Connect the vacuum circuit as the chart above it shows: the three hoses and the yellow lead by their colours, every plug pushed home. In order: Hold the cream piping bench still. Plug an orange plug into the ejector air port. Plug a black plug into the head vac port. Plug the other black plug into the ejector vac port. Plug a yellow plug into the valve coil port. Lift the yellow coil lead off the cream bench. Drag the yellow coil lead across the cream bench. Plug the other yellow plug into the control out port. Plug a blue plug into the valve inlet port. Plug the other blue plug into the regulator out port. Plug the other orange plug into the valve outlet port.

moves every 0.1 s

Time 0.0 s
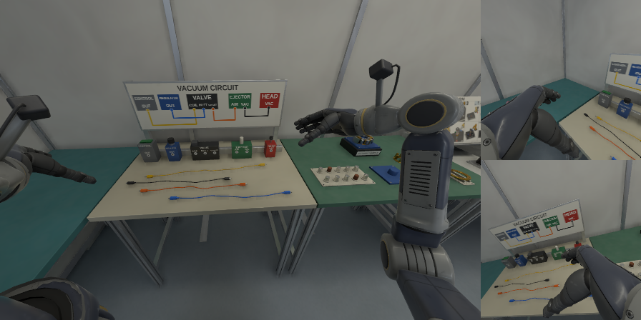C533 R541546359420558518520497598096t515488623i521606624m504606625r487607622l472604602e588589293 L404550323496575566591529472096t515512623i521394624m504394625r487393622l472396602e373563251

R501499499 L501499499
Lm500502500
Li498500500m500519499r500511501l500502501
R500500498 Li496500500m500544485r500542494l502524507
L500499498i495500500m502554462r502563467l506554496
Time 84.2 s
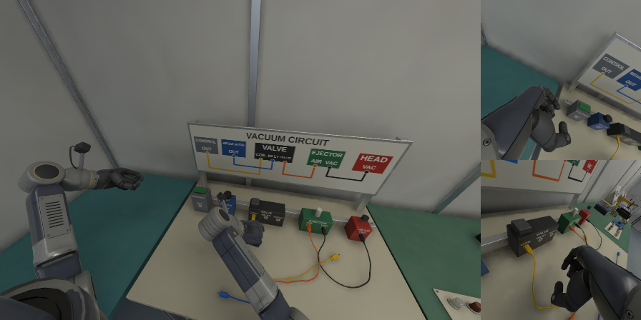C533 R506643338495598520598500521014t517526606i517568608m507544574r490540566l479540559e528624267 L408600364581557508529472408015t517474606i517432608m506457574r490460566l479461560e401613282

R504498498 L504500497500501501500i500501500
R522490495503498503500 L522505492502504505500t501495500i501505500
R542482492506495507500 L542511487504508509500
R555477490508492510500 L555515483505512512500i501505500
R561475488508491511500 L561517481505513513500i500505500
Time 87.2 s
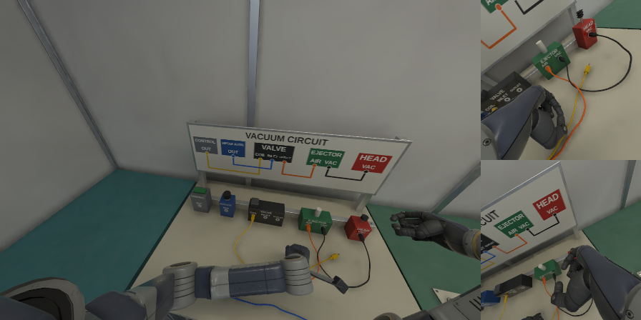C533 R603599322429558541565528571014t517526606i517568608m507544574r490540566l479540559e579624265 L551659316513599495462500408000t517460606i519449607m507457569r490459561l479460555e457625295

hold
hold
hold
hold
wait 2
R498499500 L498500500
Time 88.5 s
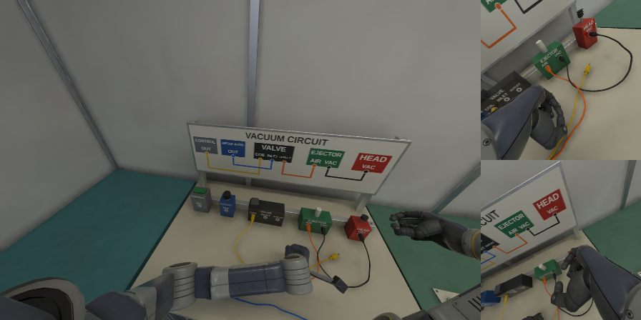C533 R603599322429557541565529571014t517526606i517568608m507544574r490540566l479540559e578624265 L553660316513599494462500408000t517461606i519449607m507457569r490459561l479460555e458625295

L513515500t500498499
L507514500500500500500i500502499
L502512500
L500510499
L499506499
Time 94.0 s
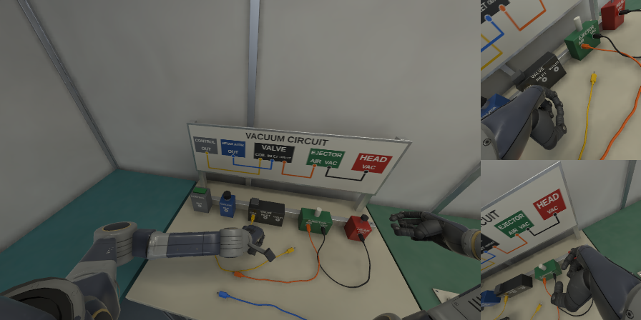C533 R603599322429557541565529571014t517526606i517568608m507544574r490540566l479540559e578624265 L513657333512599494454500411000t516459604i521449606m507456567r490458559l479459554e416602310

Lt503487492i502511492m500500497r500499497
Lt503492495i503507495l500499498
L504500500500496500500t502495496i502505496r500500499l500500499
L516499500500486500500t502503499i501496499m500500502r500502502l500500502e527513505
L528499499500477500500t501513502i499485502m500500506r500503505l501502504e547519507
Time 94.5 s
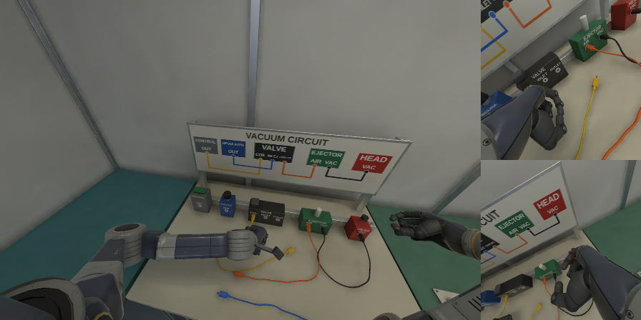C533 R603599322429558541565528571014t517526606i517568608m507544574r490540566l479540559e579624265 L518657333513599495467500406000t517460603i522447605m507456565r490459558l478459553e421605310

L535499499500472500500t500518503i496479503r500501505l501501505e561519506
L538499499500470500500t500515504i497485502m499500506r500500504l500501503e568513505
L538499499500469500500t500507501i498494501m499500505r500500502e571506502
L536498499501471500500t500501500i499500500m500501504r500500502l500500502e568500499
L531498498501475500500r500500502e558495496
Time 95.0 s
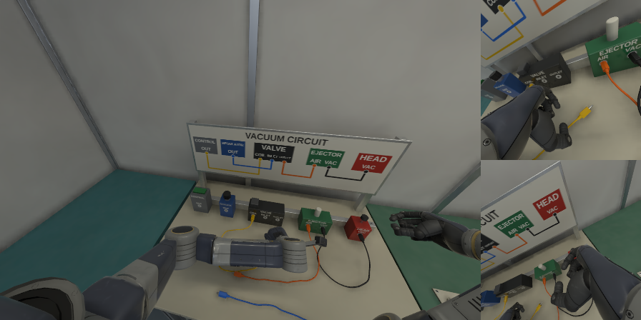C533 R603599322429558541565529571014t517526606i517568608m507544574r490540566l479540559e578624265 L538656334513599503522500402018t517476606i518430608m506457574r490460564l478461558e456610312

L522498498501482500500t500499500i500501500m500500501r500500502
L510499498500491499500t500499500i500501500r500500502l500500501
L502499499500498499500i500501500
Lt500499500
Lt500499500i500501500
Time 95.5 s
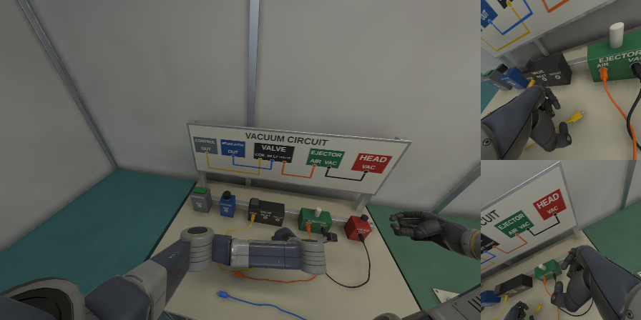C533 R603599322429558541565529571014t517526606i517568608m507544574r490540566l479540559e578624265 L543656333513599504534500406017t517475606i518431608m506456574r490460566l478461559e467609310

Lt500498500
hold
Lt500499500
hold
L502504500500499500500
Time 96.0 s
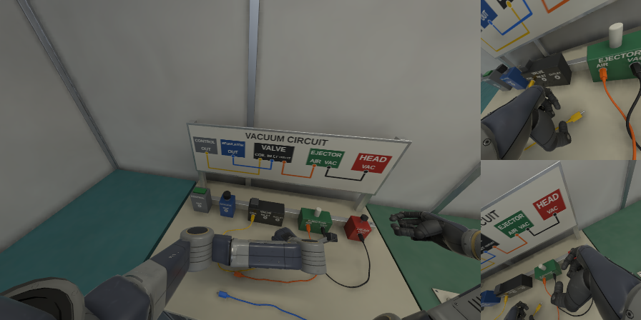C533 R603599322429557541565529571014t517526606i517568608m507544574r490540566l479540559e578624265 L543656334513599505534500406015t517474606i518432608m506456574r490460566l478461559e467609310

L510517503500497500500
L514526505500496500500
L509527503
L502520501
L499510499501499499500
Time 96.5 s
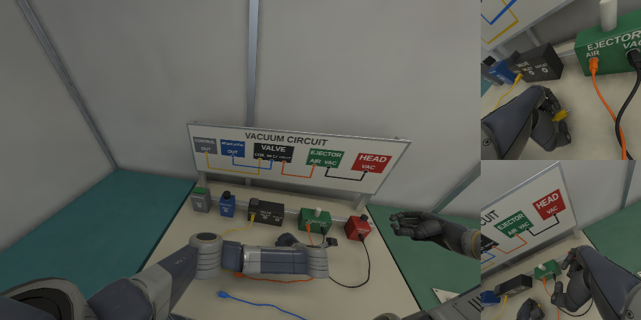C533 R603599322429557541565529571014t517526606i517568608m507544574r490540566l479540559e578624265 L547668335512599505538500407015t517474606i518432608m506456574r490460566l478461559e473611307

hold
L499499499500500500500
hold
hold
Lt500496500i500505500
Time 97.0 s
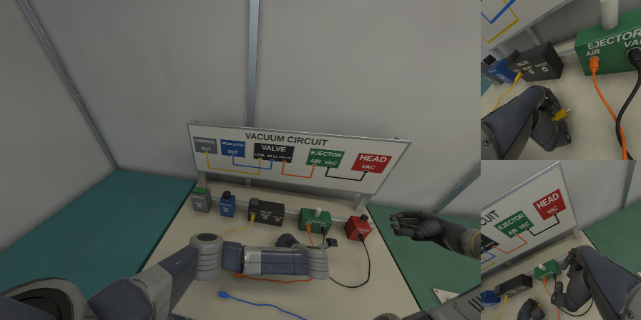C533 R603599322429557541565529571014t517526606i517568608m507544574r490540566l479540559e578624265 L548669335513599505538500408015t517473606i518432608m506456574r490460566l478461559e473611306

hold
Li500505500
Lt500498500i500505500
Lt500498500i500505500
Lt500498500i501506500
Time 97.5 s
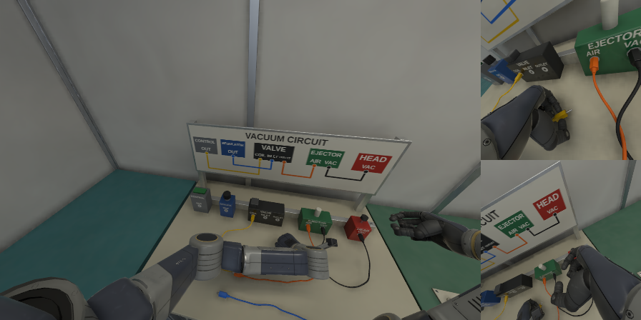C533 R603599322429557541565529571014t517526606i517568608m507544574r490540566l479540559e578624265 L548669335513599505538500408006t517469606i518440608m506456574r490460566l478461559e473611306

Lt500497500i501506500
Lt501499499i501503498
Lt501490495i502510493m500500498r500500498l501500499
Lt502482490i503516488m500500497r500500497l501500497
Lt503480488i504518488m500500497
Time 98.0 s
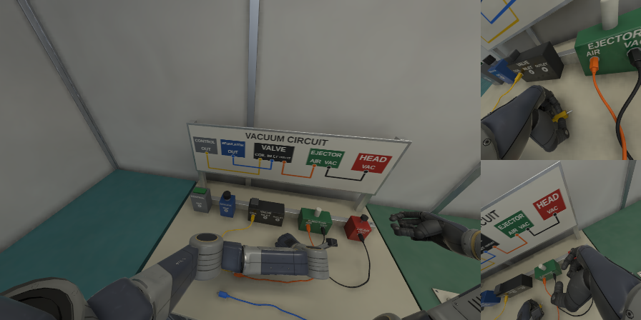C533 R603599322429557541565529571014t517526606i517568608m507544574r490540566l479540559e578624265 L548669335513599505538500408002t518467606i519443607m506456572r490460564l479460557e473611306

Lt503480488i504519488m500500497r500500497l501500498
Lt503479488m500500497r500500497l501500498
Lm500500497l500500498
Lm500500497r500500497l500500498
L498494500500499499500
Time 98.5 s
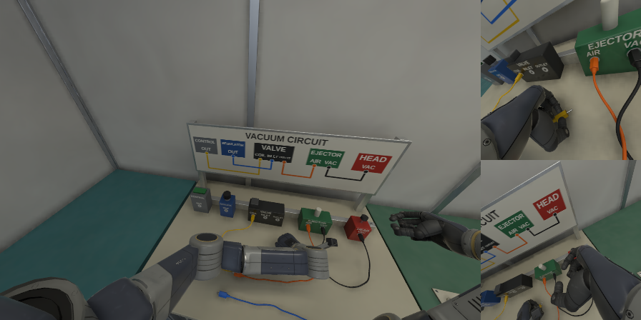C533 R603599322429557541565529571014t517526606i517568608m507544574r490540566l479540559e578624265 L548668335513599505538500408002t518466606i518443608m506456567r491460560l479460554e473611306

L495479500499498498500t502479487m500500497r500499497l500499498e494495508
L484468502497495495500e483495512
L465469505493491492500t502479486m500500497l500499498
L448475507491487489500m500499498r499499499
L440479508490485488500
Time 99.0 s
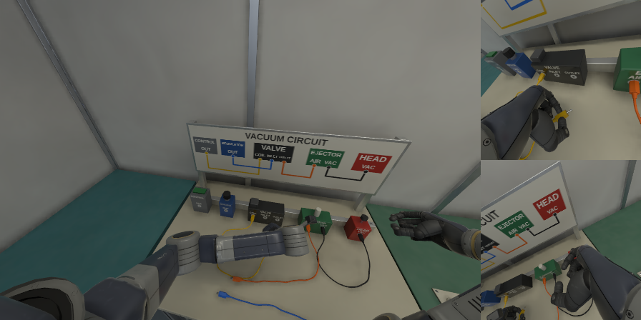C533 R603599322429557541564529571014t517526606i517568608m507544574r490540566l479540559e578624265 L531654338527596498552484416002t518466606i518443608m506456563r490458557l479459551e458613309

L436483509490485488500e443518486
L435488509490485487500r500499499l500499499e445517478
L435491508490485487500e450518469
L434494508490485487500e458517462
L434498508489485488500e466516459
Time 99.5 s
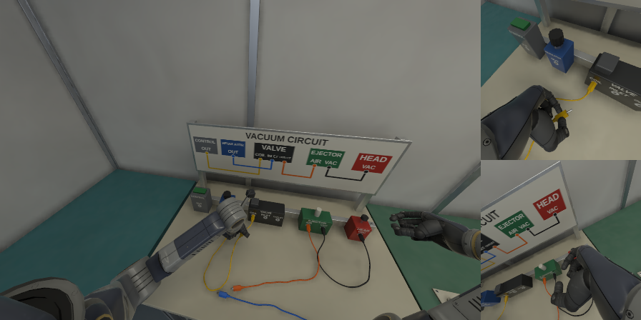C533 R603599322429557541565529571014t517526606i517568608m507544574r490540566l479540559e578624265 L497648343551585492565455439002t518466606i518443608m506455563r490458556l478458551e429623295

L434501508489485488500e475514460
L435504508490485488500e482511463
L435505508490485488500e487508468
L435506508490485488500e489504476
L435507507490485488500e489500484
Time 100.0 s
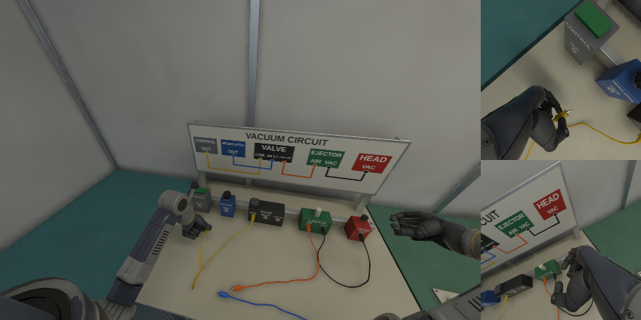C533 R603599322429557541565529571014t517526606i517568608m507544574r490540566l479540559e578624265 L462650348572569494564430469002t518466606i518443608m506455563r490458556l478458551e420629276

L439506507491486488500e488497491
L448505506492488490500e488495497
L462503504494491493500e490496501
L482501501
L496500499
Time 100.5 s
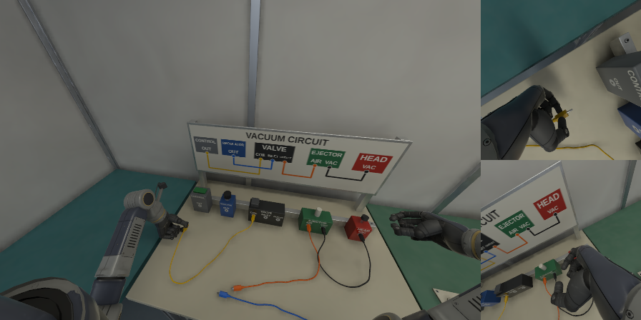C533 R603599322429558541565529571014t517526606i517568608m507544574r490540566l479540559e579624265 L442651351582557500557419487002t518465606i518443608m506455563r490458556l478458551e415627273

hold
hold
hold
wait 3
L501500499
hold
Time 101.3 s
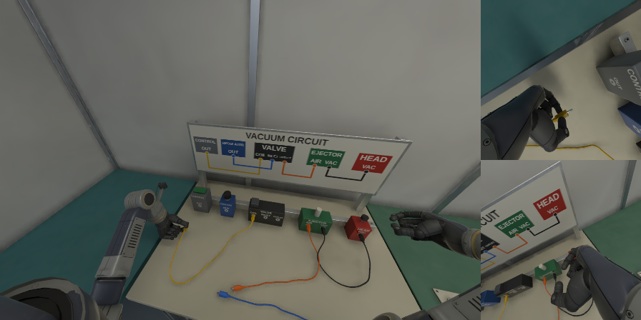C533 R603599322429558541565529571014t517526606i517568608m507544574r490540566l479540559e579624265 L443652350581558500558419487002t518465606i518443608m506455563r490458556l478458551e415627273

hold
hold
L504498519501500500500
L508498540502501499500
L509501547502502499500
L508505544502502500500i505520486r500499500
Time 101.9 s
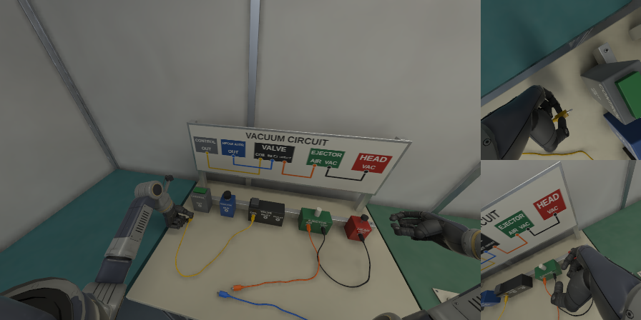C533 R603599322429558541565528571014t517526606i517568608m507544574r490540566l479540559e579624265 L445652364582557499557419485002t518465606i518443608m506455563r490458556l478458551e413622285

L507510534502501500500e500484527
L505514522
L502510510
hold
L500500500
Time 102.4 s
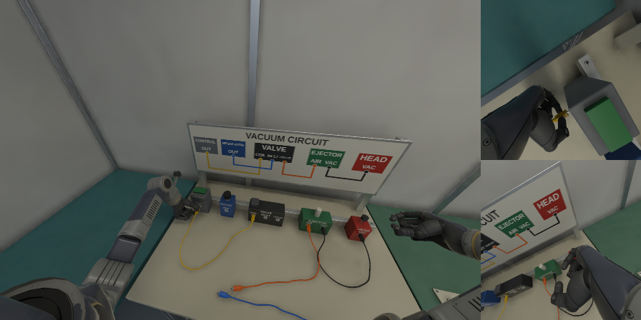C533 R603599322429558541565528571014t517526606i517568608m507544574r490540566l479540559e579624265 L448657375582557499556419483002t518465606i518443608m506455563r490457556l478458550e414617293

hold
hold
L500500500
L500500501
L501499503
L501499504
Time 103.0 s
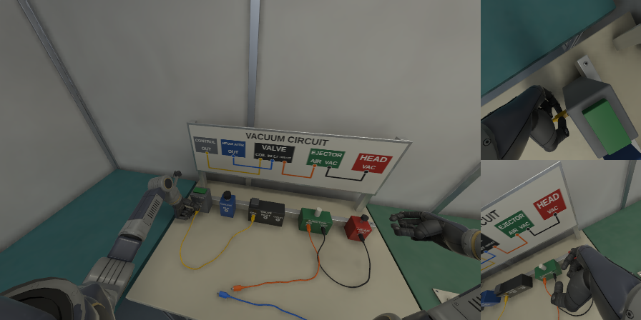C533 R603599322429558541565529571014t517526606i517568608m507544574r490540566l479540559e579624265 L448657376582557499556419483002t518465606i518443608m506455563r490457556l478458550e414617294

L501499504
L501499504
L501499503
hold
L501499502
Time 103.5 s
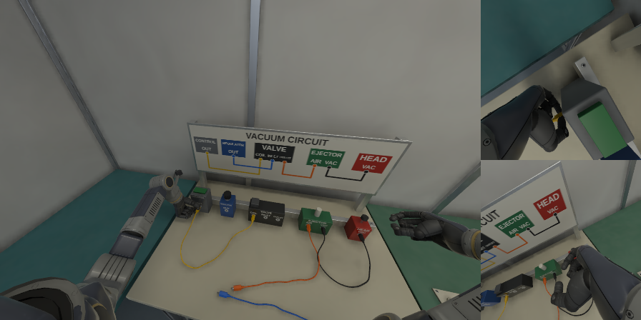C533 R603599322429558541565528571014t517526606i517568608m507544574r490540566l479540559e579624265 L448657378582557499556419483002t518465606i518443609m506455563r490457556l478458550e415616295

hold
hold
hold
L502498502
L503497505
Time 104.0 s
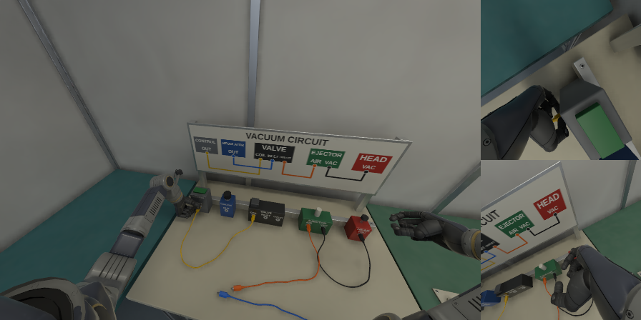C533 R603599322429558541565528571014t517526606i517568608m507544574r490540566l479540559e579624265 L449657379582557499557419483002t518465606i518442609m506455563r490457556l478458550e415616296

L503497507t502480487i505521484
L504496508
L504496510
L505496511
hold
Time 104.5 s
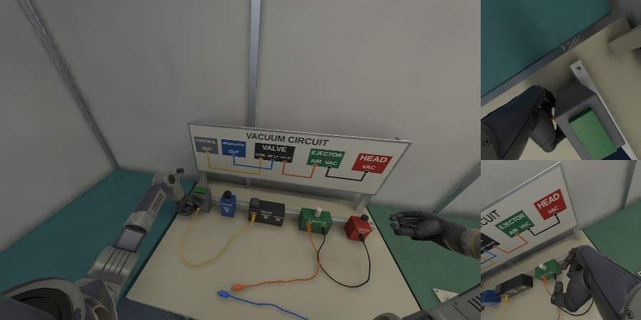C533 R603599322429558541565528571014t517526606i517568608m507544574r490540566l479540559e579624265 L449657381582557499557419484001t515465606i518442609m506455563r490457556l478458550e416614299

hold
L503497503
L502498500
L501499497
L501500495
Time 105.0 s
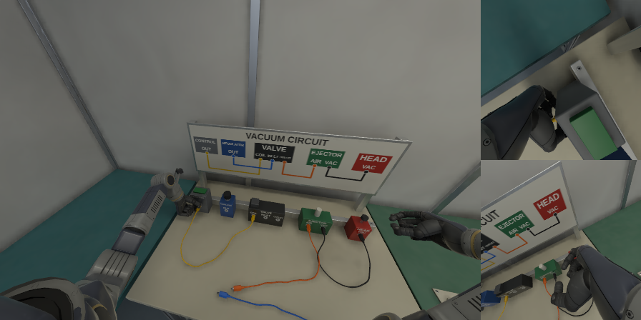C533 R603599322429558541565529571014t517526606i517568608m507544574r490540566l479540559e579624265 L449657380582557500557419483002t516465606i518442609m506455563r490457556l478458550e415615297

L501500495
hold
hold
R481507494500497496500e493511484 L501499497t501489494i502512493
R460515490500494492500e485520469 L500499497t499500500i500501500
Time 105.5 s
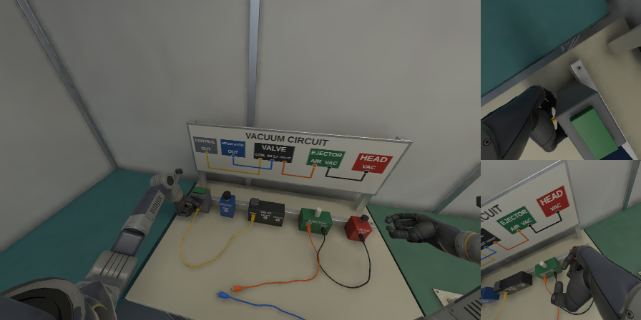C534 R600601321430559540564527572014t517526606i517568608m507544574r490540566l479540559e577626261 L449657379582557500557419483002t517465606i518442609m506455563r490457556l478458550e415615296

R448519488499493491500e475521468 L499499496t500502500i500499500
R443520488499492490500 L498498496t500503500i500497500
R441522488499492489500 L495496495t500504501i500496500
R442523488498491489500 L490493494t500507500i499491499m500501503r500501502l500501501
R442523488498491489500 L486491493t500505501m500500506r500500504l501502505
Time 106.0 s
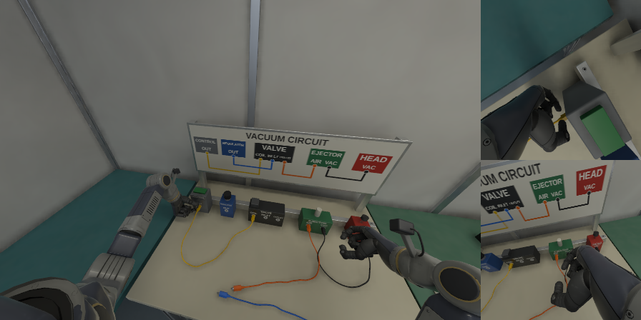C533 R566615314440575527556516581014t517526606i517568608m507544574r490540566l479540559e560636244 L445655378582557500556419483012t517472607i518435608m506456565r490457557l478459551e414615295

R442522488499492489500 L486487492501501500500t500503499m500500506r500501504l500501504
R442522487499492489500 L490475488509505500500i500499500m500500506r500503504l501502504
R442523487498491489500 L494462484517510501500m500501505r500503504l500501504e489508477
R442523487498491489500 L496452481521513501500t501500500r500501505l501501504e489508475
R442522487499492489500 L496447480524515501500m500500502l500500503e492507476
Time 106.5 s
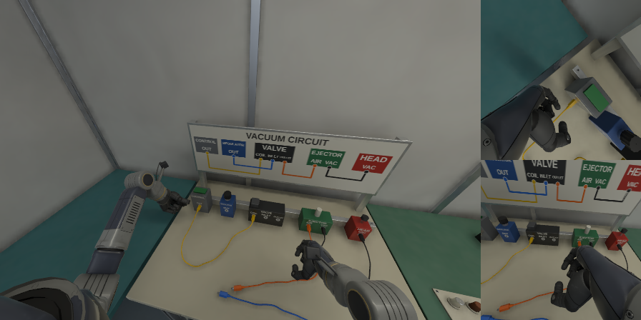C533 R534628308454587516545508589014t517526606i517568608m507544574r490540566l479540559e549637222 L441636371581558502552428454014t517474606i517432608m506457573r490460565l479461558e409618286

R442523488499492489500 L496445479525515501500r500500502e494506478
R443523488499492489500 L496445479525515501500m500500501e494504481
R443523488499492489500 L496446479525516501500
R443524488498492489500 L496447480525515501500
R444527488498491488500 L496454483521513501500
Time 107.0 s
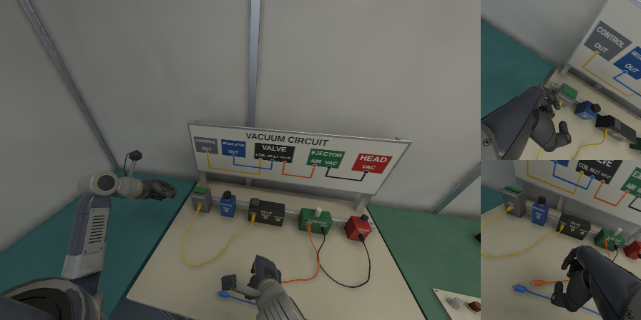C533 R502641301472596507531502595014t517526606i517568608m507544574r490540566l479540559e555637225 L438607360581558507535462415014t517474606i517432608m506457574r490460566l478461559e406621276

R449530489499491488500 L497463486516511500500
R466534493499492490500 L499479492509506500500
R483534496499494493500 L500493497
R494521497499497496500
R500506498 L502499498
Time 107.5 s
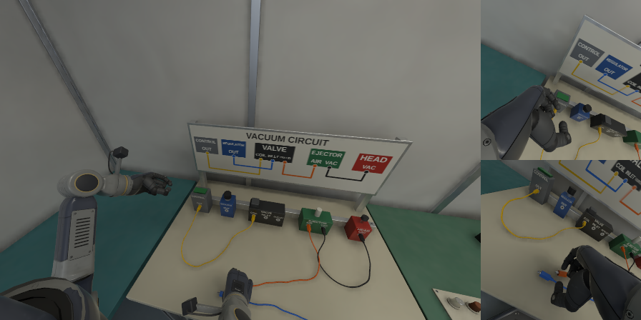C533 R489656299487599503521500598014t517526606i517568608m507544574r490540566l479540559e555637236 L437600357581558508529472408014t517474606i517432608m506457574r490460566l478461559e405620275

hold
hold
hold
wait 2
R502500499
R503500499
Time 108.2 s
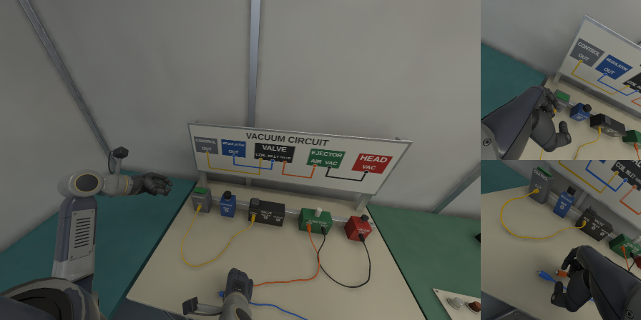C533 R490656299486599503521500598014t517526606i517568608m507544574r490540566l479540559e555637235 L437600357581558508529472409014t517474606i517432608m506457574r490460566l478461559e405620275

R502499499
L501498499
hold
R500501499
R492512501
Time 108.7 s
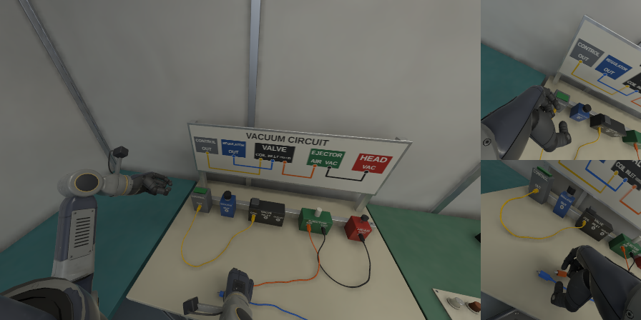C533 R489657299486599503521500598014t517526606i517568608m507544574r490540566l479540559e555637235 L437599357581558508529472409014t517474606i517432608m506457574r490460566l478461559e405620275

R484524504500499500500
R487528504
R495525501 L501500499
R499515498
R501505498
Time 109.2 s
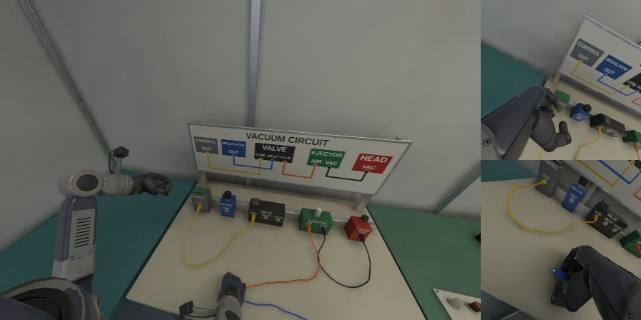C533 R485669300486599503520500598014t517526606i517568608m507544574r490540566l479540559e554637236 L437599357581558508529472409014t517474606i517432608m506457574r490460566l478461559e405620275

R501500499
hold
Rt501503500i500497500
Rt501505500i501495500
Ri500495500
Ri500495500
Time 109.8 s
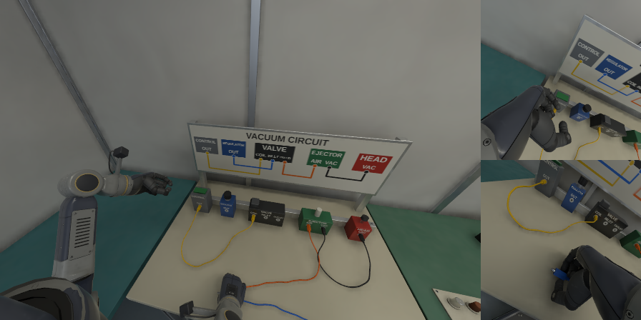C533 R485669300486599503520500598008t518530606i518563608m507544574r490540566l479540559e555637236 L437600357581558508529472409014t517474606i517432608m506457574r490460566l478461559e405620275

Rt500502500i500495500
Ri501495500m499500500
Ri500499500
Rt500505497i501494496m500500499r500500499
Rt502514493i503487492m500500497r500500497l500500498
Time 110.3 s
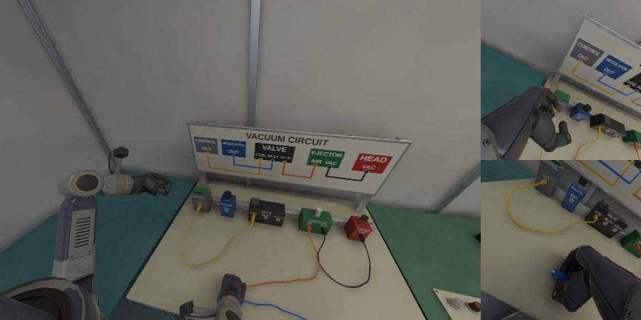C533 R485669300486599503520500598004t518532606i518559608m506543574r490540566l479540559e555637236 L437600357581558508529472409014t517474606i517432608m506457574r490460566l478461559e405620275

Rt502520488i504481487
Rt502519490i501483490m500500497r500500497l501500497
Rt503520489i499482489m500500497r500500497
Rm500500497l501501498
Rt504519489i503481487m500500497r500500497l500500498
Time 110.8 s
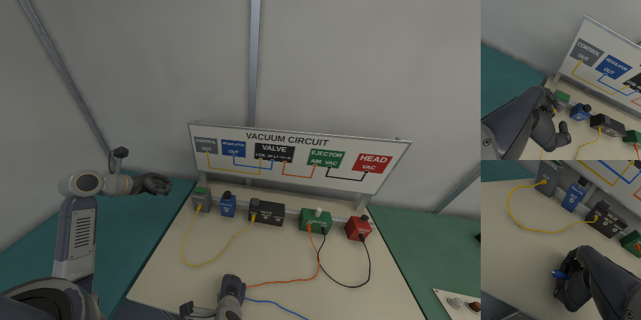C533 R485669300486599503520500598001t517535605i519557607m506544569r490540561l479540555e555637236 L437600357581558508529472409014t517474606i517432608m506457574r490460566l478461559e405620275

Rm500500497l500500498
Rm500500497r500501497l500500498
hold
Rm500500497r500501498l500501498
R501494500499502501500
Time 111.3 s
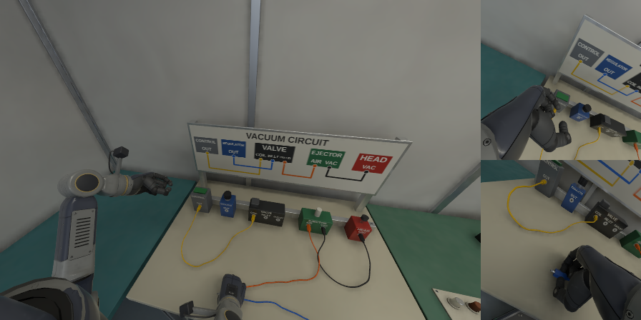C533 R485669300486599503520500598001t518535605i519557607m506544565r490541558l479540552e555637236 L437600357581558508529472409014t517474606i517432608m506457574r490460566l478461559e405620275

R503480501498506504500
R506470504496512507500m500501499r500501499l500501499
R512469510493518511500
R516474515492521513500
R519479517491523514500m500501500r499502499
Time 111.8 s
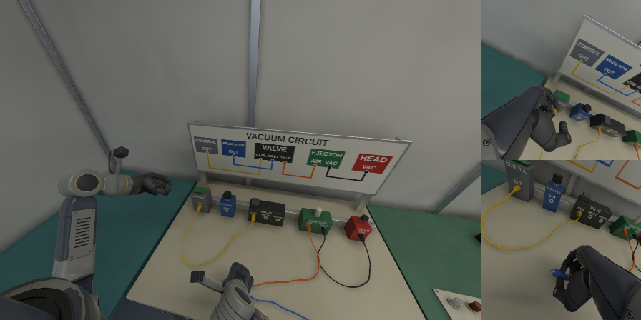C533 R489655305471596499544514589001t518535605i519557607m506545563r490542556l478542551e553637243 L437600357581558508529472409014t517474606i517432608m506457574r490460566l478461559e405620275

R521483517491524514500
R521488518491524514500
R521492519491524514500
R522495519492523514500
R522498519492523514500
